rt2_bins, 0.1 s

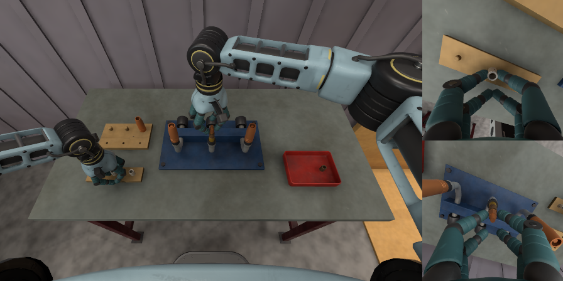R 474 7 185, 0 0 -100, -38 93 0, 13, tips 18 -14 131, 19 15 131, -19 15 131, -19 -15 131. L 379 312 32, 0 0 -100, 39 -92 0, 10, tips 19 13 131, 19 -13 130, -19 -6 128, -19 7 128. Base. Head 0 57. Camera 124 2 633, 55 0 -84, 0 -100 0

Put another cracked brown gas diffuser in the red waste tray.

0 128 128 128 128 128 132 255 128 131 128 128 126 128 128 126 128 128 130 128 129 128 137 128 128 128 255 128 128 128 128 127 128 128 126 128 128 130 128 128 128 128 128 128
